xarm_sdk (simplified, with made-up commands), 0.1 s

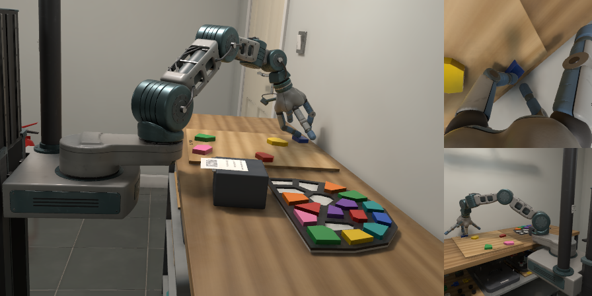R 709 357 47, 50 -1 -87, 87 -2 50, 13, tips 0 -14 156, 124 0 138, 0 18 157, -124 0 138. Base. Camera 187 -1038 359, 17 95 -26, 98 -15 9
arm.set_servo_cartesian([709.3, 357.4, 46.8, 150.1, -0.2, 89.0])
arm.set_gripper_position(67)
arm.move_thumb(0.0, -14.1, 155.7)
arm.move_index(123.8, 0.0, 138.3)
arm.move_middle(0.0, 17.6, 157.4)
arm.move_ring(-123.9, 0.0, 138.3)
base.move(0.0, 0.0, 0.0)

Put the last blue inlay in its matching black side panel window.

arm.set_servo_cartesian([699.4, 357.4, 44.6, 150.2, -0.2, 88.9])
arm.set_gripper_position(89)
arm.move_thumb(0.0, -18.6, 157.9)
arm.move_index(124.3, 0.0, 138.3)
arm.move_middle(0.0, 17.5, 156.9)
arm.move_ring(-124.4, 0.0, 138.1)
base.move(0.1, 0.0, 0.0)
